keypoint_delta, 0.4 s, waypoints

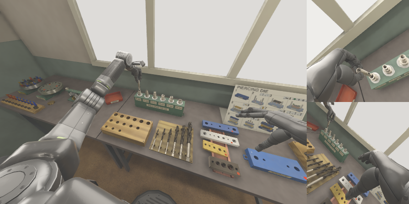R 337 312 206, -18 93 33, -13 -36 92, 96, tips 15 -12 123, 21 106 124, 4 106 125, -13 107 122, -28 104 102. L -115 383 689, 1 100 2, -31 2 -95, 8, tips 15 -35 124, 24 -58 125, 7 -58 126, -10 -43 56, -22 -42 51. Base. Head 21 41. Camera 626, 0 66 76, 100 0 0

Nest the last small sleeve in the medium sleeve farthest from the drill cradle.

R500500500500500501500500501 L497513499503500508498501492t502481493i498509497m499509496r500501500l500500500 B500500500 E500500
